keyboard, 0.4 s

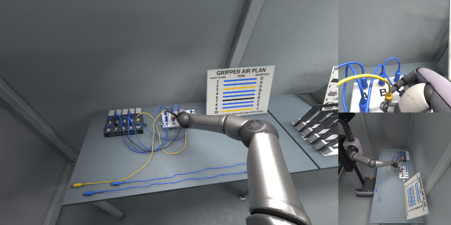R 28 600 549, -53 78 34, 56 2 83, 10, tips 13 23 104, 13 55 105, 5 36 62, -9 34 55. Base. Camera 678, 0 72 70, 100 0 0

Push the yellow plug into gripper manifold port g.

> a1 r9 w2 k6 l11 x1 index 0 -2 0
